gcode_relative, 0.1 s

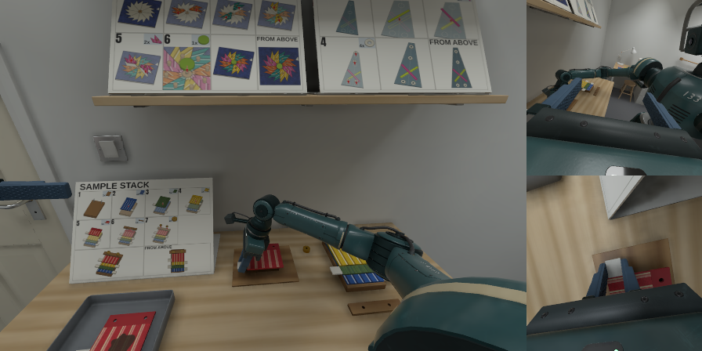R 529 -261 42, 16 32 -93, 88 -48 -2, 25. L 397 61 414, -39 -92 -7, -92 39 3, 110. Base. Camera 106 -52 536, 76 -51 -39, -56 -83 0

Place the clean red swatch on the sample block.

T1 G91 G1 X-3.1 Y-6.9 Z11.0 A0.0 B0.0 C0.0 S16.9
